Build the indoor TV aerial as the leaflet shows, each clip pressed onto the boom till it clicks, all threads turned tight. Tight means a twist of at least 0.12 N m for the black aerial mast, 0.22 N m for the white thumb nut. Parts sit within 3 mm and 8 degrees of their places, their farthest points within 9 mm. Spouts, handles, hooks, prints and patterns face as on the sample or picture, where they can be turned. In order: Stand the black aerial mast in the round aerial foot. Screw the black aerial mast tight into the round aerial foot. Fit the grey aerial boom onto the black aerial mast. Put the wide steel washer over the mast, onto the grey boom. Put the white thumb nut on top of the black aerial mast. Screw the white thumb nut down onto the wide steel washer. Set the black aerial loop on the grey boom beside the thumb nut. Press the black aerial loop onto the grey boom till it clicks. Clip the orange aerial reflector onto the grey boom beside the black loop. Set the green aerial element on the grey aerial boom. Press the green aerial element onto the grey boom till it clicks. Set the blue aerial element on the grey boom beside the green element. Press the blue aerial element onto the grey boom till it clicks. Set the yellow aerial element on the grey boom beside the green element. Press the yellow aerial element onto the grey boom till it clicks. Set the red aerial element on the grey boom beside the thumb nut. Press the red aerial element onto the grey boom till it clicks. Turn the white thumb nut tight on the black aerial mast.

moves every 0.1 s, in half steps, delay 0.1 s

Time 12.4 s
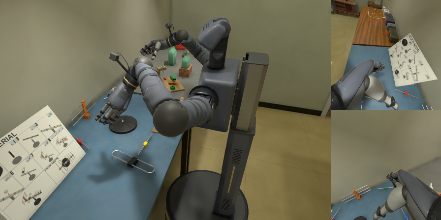C534 R475620573434561456442496581096t515488623i521606624m504606625r487607622l472604602e559637629 L441624441436567538520467592096t515512623i521394624m504394625r487393622l472396602e504590373

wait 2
L500504502504500497500
L503510504511500494500e505508493
L505518505519498491500e509512491
L505522509527498488500e512518486
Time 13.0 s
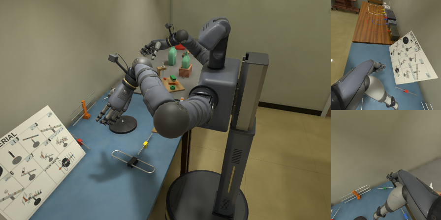C534 R474620573434561456442496581096t515488623i521606624m504606625r487607622l472604602e559637629 L442626442438567541518461590096t515512623i521394624m504394625r487393622l472396602e504591373

L508528515532498485500e510526484
L509530523540496482500e509532480
L513530530549496478500e510538482
L514526538557496475500e511544480
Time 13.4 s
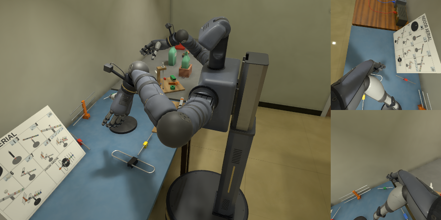C534 R475620573434562456442496581096t515488623i521606624m504606625r487607622l472604602e559637629 L444632446445561557510437577096t515512623i521394624m504394625r487393622l472396602e506596370

L515520548563494472500e507548481
L515510556570492469500e502556484
L514500565576492464500e498562484
L513486571579492462500e492562489
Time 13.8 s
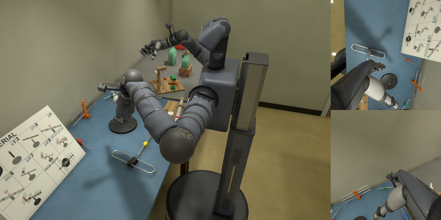C534 R475620573434561456442496581096t515488623i521606624m504606625r487607622l472604602e559637629 L447634458452538579490408538096t515512623i521394624m504394625r487393622l472396602e508606365

L509472573583490457500e485564494
L502458570584488455500e478566499
L496448567584488451500
L487440565583490445500e463562510
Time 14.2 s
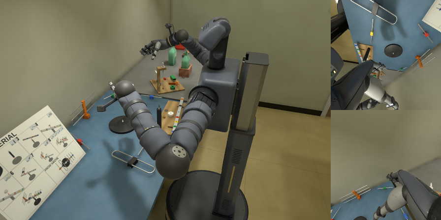C534 R475620573434562456442496581096t515488623i521606624m504606625r487607622l472604602e558637629 L448626474451501587459412477096t515512623i521394624m504394625r487393622l472396602e505620364

L478440558580490440500e456558517
L470444553573490436500e453548521
L463452550565490436500e449540526
L459462549559490433500e445532537
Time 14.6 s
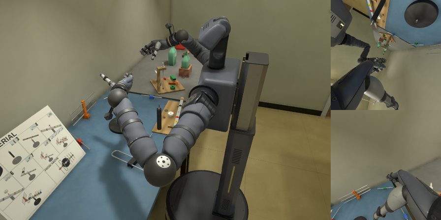C534 R475620573434562456442496581096t515488623i521606624m504606625r487607622l472604602e559637629 L443613486438479576433464435096t515512623i521394624m504394625r487393622l472396602e496632368

L455478551550490430500e445524537
L455492551540492431500e445514539
L457506553532492432500e446508543
L460518555525490436500
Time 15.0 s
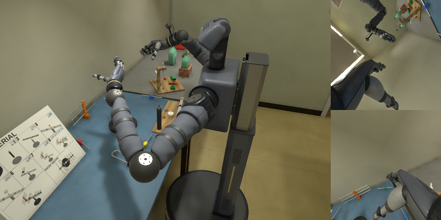C534 R475620573434562456442496581096t515488623i521606624m504606625r487607622l472604602e558638629 L433609496425491565435524428096t515512623i521394624m504394625r487393622l472396602e484637375

L466530556515490441500
L472538553508490444500
L477544548502490449500e461482538
L482546541499490456500e467486535
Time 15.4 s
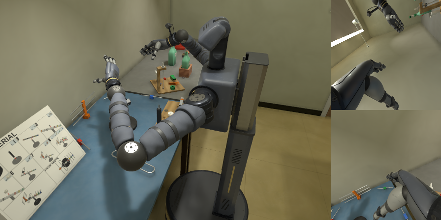C534 R474620573434562456442496581096t515488623i521606624m504606625r487607622l472604602e558638629 L425618508422519559459556428096t515512623i521394624m504394625r487393622l472396602e474634385

L487546534496490462500e472486532
L490540526495490468500e478482528
L495536521494490475500e481478523
L496530515495492481500
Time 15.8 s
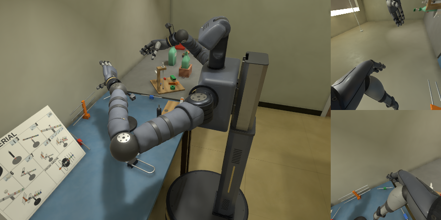C534 R475620573434562456442496581096t515488623i521606624m504606625r487607622l472604602e559637629 L422628514426541553481562424096t515512623i521394624m504394625r487393622l472396602e468631392

L498522510496494484500
L499514506497496490500
L500506502
hold
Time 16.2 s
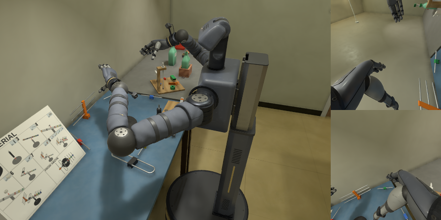C534 R474620573434562456442496581096t515488623i521606624m504606625r487607622l472604602e558638629 L422633516428550548490561422096t515512623i521394624m504394625r487393622l472396602e465629395

L500500500500500500500
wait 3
R501500496498498500500
R502502490496496499500
R506502483491494497500e506494501
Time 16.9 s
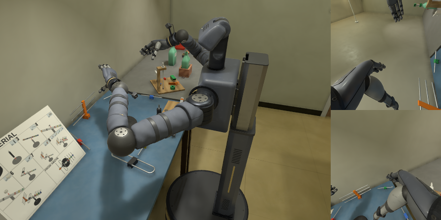C534 R475620573435561455441497581096t515488623i521606624m504606625r487607622l472604602e558638629 L422633516428550548490561422096t515512623i521394624m504394625r487393622l472396602e465629395

R507502477487490496500e510494502
R510502470483488494500e508492501
R513504464479486493500e508494501
R516502457477484493500e508496501
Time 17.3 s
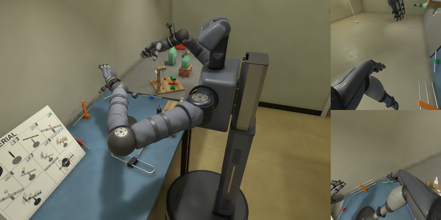C534 R477620567441558444435507576096t515488623i521606624m504606625r487607622l472604602e560637629 L422633516428550548490561422096t515512623i521394624m504394625r487393622l472396602e465629395

R519500451473480492500e510496500
R524496446468480489500e513494504
R530490445462480488500e514490500
R536486442457478484500e514494500
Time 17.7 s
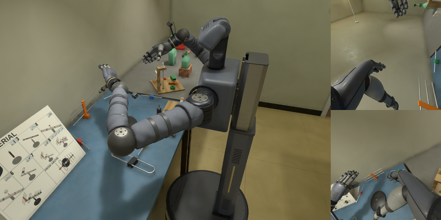C534 R482620555454547425427527563096t515488623i521606624m504606625r487607622l472604602e562636630 L422633516428550548490561422096t515512623i521394624m504394625r487393622l472396602e465629395

R539480439455478482500e514494502
R543472439451480481500e519492503
R548462440446480478500e518488501
R551452446442480474500e518494501
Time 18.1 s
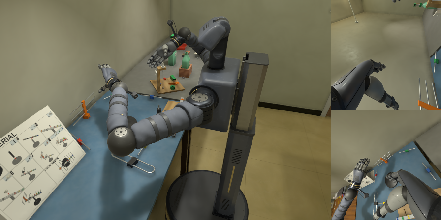C534 R491614541471522407425555537096t515488623i521606624m504606625r487607622l472604602e565634630 L422633516428550548490561422096t515512623i521394624m504394625r487393622l472396602e465629395

R549442452437482471500e520492501
R548434458434482467500e520490501
R546426469434484465500e520492501
R541418478432486464500e523494503
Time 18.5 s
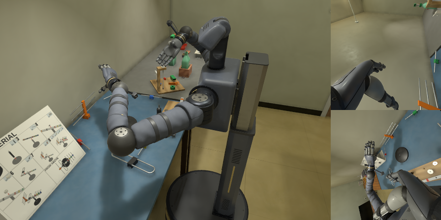C534 R502600531484482403439579496096t515488623i521606624m504606625r487607622l472604602e569632630 L422633516428550548490561422096t515512623i521394624m504394625r487393622l472396602e465629395

R535412489429488460500e518492499
R526410500427488456500e518492499
R514406514424490455500e514496500
R502406526422490453500e510496500
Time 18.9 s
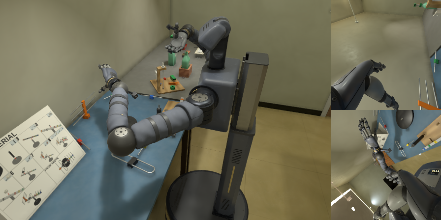C534 R509579530479440423466579449096t515488623i521606624m504606625r487607622l472604602e573630630 L422633516428550548490561422096t515512623i521394624m504394625r487393622l472396602e465629395

R491408538420490449500e504494499
R477412550419492447500e496496501
R464422560419494445500e488496500
R453436566419494443500
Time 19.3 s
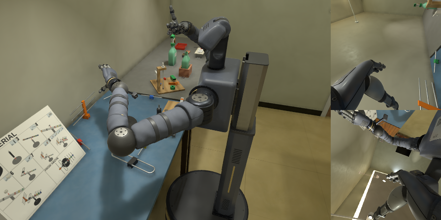C534 R505559541454419464495543410096t515488623i521606624m504606625r487607622l472604602e575629630 L422633516428550548490561422096t515512623i521394624m504394625r487393622l472396602e465629395

R443452567420494441500
R435472564422494439500e460502500
R430494557428494436500e456500501
R428516543434494435500e456496501
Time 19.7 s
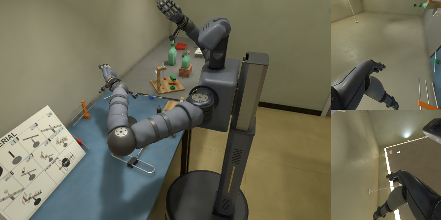C534 R491551556421439504506485401096t515488623i521606624m504606625r487607622l472604602e570628630 L422633516428550548490561422096t515512623i521394624m504394625r487393622l472396602e465629395

R434532530440494434500e457490498
R442546517448494435500e459492496 Le500498498
R452556505456494438500e463492495
R463562495465496439500e463488493
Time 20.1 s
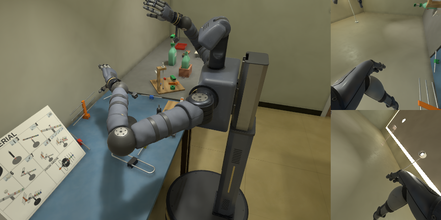C534 R476561563402488516492446416096t515488623i521606624m504606625r487607622l472604602e561626630 L422633516428550548490561422096t515512623i521394624m504394625r487393622l472396602e465628395

R474562490471496440500e467486495
R483562484475496443500
R493560481480496448500
R501556482485498454500
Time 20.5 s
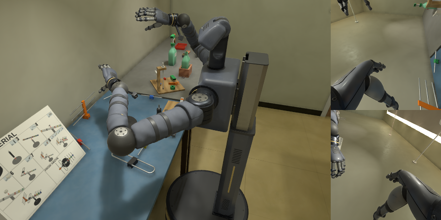C534 R471576560407534511469438428096t515488623i521606624m504606625r487607622l472604602e553624629 L422633516428550548490561422096t515512623i521394624m504394625r487393622l472396602e465628395

R506550483490498459500
R510542482492498463500e475492494
R512536484495498468500
R510530488496500474500
